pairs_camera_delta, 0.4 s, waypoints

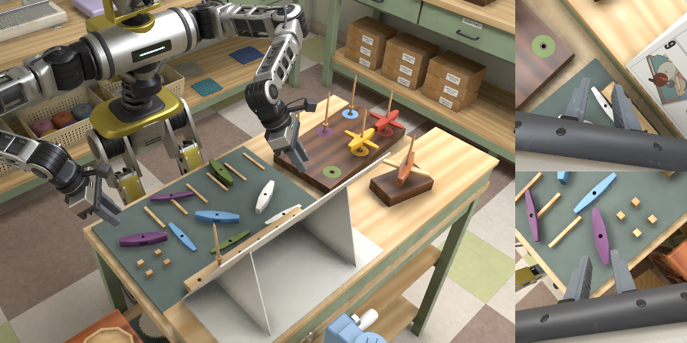R -332 102 1155, 47 59 65, 19 65 -73, 27. L 110 -23 1214, 48 71 51, -19 65 -73, 30. Base. Camera 964, 0 -74 -67

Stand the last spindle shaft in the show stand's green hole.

R: position x=+0 y=+0 z=+0 | L: position x=-71 y=+37 z=-71 rotation rx=-0.9 ry=+19.5 rz=+15.5 | base forward=+0 left=+0 turn_left=+0.0
